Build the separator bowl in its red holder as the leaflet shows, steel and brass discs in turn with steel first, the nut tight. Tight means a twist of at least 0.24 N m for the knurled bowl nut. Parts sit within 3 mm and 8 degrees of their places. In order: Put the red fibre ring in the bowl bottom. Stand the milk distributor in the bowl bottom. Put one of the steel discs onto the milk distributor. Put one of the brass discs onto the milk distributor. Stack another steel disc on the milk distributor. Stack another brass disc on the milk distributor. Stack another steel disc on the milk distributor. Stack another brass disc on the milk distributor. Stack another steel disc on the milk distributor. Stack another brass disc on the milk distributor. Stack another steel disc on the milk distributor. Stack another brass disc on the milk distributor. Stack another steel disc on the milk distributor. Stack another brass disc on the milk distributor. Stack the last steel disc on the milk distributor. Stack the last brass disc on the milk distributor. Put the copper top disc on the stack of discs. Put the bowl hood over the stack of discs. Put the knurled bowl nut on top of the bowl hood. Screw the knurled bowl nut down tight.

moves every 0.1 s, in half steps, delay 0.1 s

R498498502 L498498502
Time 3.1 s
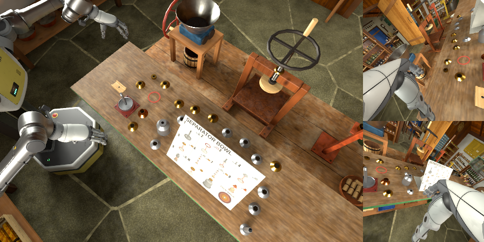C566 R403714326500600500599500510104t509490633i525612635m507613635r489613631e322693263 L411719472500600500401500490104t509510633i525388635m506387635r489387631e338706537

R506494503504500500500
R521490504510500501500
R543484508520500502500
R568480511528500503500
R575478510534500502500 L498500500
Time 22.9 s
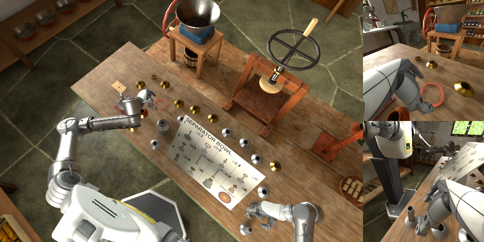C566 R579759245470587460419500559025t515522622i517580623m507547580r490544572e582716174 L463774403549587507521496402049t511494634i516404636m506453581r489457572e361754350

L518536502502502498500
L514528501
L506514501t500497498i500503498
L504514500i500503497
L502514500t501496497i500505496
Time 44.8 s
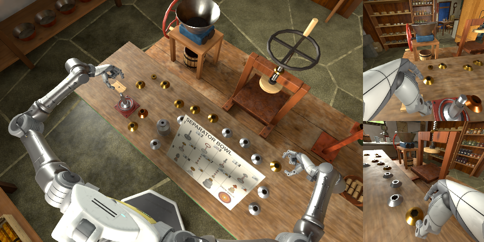C566 R630772311450587503509502600038t513513628i516588628m507547580r489544571e595714223 L414753423542587474447500415041t513489630i516410632m506453580r489457571e327723341

L600516494502520502500t501487498i501512498m500500497r500499498
L599516482500518500500t500497499i500503499m501500500r500499500
L598514474500518500500t500492498i501508498m500500498r500500499
L593514466502518500500t500489497i501511497m500500497r500500497
L592516460502516500500t500488498
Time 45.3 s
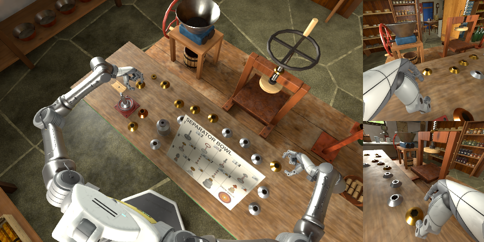C566 R630772311450587503509502600038t513513628i516588628m507547580r489544571e595714223 L441758420535588467432500426027t514479628i517419629m507453578r489456570e345731353

L590516452500514500500t499494498i500505498m500500497r500500497
L587512451500514500500t497515501i498484501m500500504r500500504
L587512449500516500500i498483502
L587514447500516498500r500500504
L585514445498516498500
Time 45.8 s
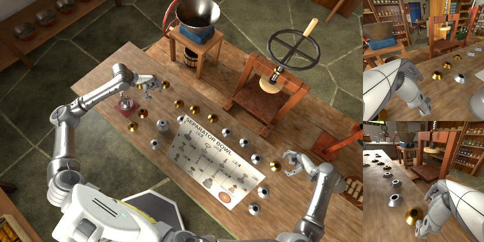C566 R630772311450587503509502600038t513513628i516588628m507547580r489544571e595714223 L466762407529588462422499437035t513485627i516414629m507453580r489456571e359736358

L583512443498516500500t499502500
L583514443500516500500t500501500e564510513
L583514443500518500500
L579518446498520498500
L571522450498520498500
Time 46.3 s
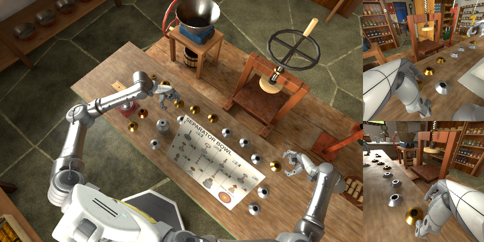C566 R630772311450587503509502600038t513513628i516588628m507547580r489544571e595714223 L489767391523587457413498451038t513487628i516412629m507453580r489456571e375740362

L550524461498516498500t500499500
L529522473498510500500
L511514487
L502504496
hold
